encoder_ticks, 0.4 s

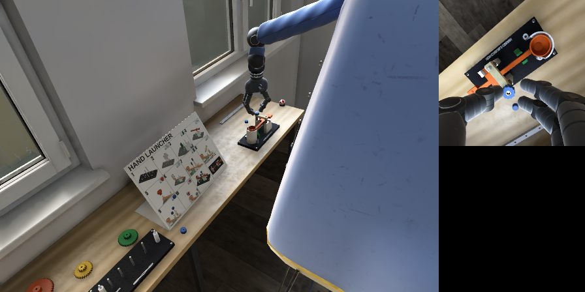R joints 70 71 -94 88 -67 -7 57, 662 -660 908, 1 -1 -100, 66 76 0, 23, tips 0 -25 176, 15 22 177, -15 21 177. Torso joints 910. Base. Camera 8 454 1701, 50 -61 -62, -81 -58 -8
2847,2854,982,3053,1287,1973,2701,23,0,-25,176,15,22,177,-15,21,177,910,0,0,2048

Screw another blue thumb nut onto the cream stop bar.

2844,2862,968,3225,1331,1818,2592,33,0,-29,176,15,27,178,-15,28,178,911,0,0,2048
